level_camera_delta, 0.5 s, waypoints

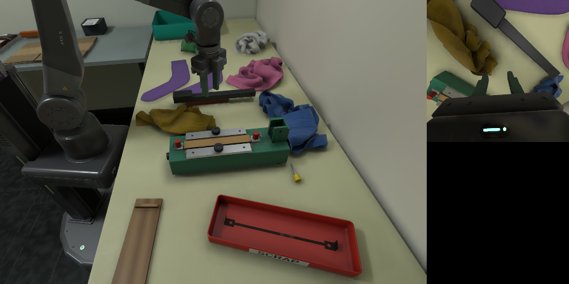R -25 406 651, 0 100 -1, 66 1 75, 42. Base. Camera 529, -3 71 71, 100 4 0

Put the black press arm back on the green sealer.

R491530591501412500500 B500500500
